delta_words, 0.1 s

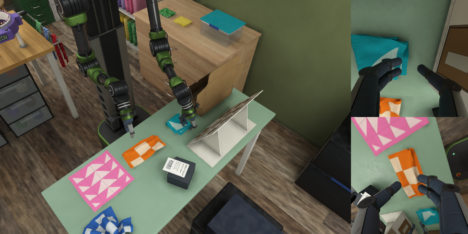R -204 1045 770, 8 98 -16, -40 17 90, 32, tips 0 -25 146, 12 24 147, -12 24 147. L 98 1152 900, 0 100 0, 70 0 -72, 30, tips 0 24 145, 12 -23 147, -12 -23 146. Base. Camera 1204, 2 77 64, 100 -2 0

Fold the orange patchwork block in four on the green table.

R right 0 close 1t500500500i500499500m500499500 L left 5 up 22 away 2 tipnear 2 tipright 2 open 1t500501500i500500500m500499500 B500500500
